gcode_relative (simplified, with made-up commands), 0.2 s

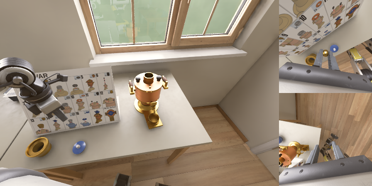R 319 -320 364, 0 0 -100, -73 -68 0, 42. L 274 359 164, 0 1 -100, -44 -90 -1, 18. Base. Head 11 46. Camera 119 15 524, 68 13 -72, 19 -98 0

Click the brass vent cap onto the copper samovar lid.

T2 G91 G1 X26.7 Y-42.9 Z16.5 A0.3 B0.1 C9.4 S0.1
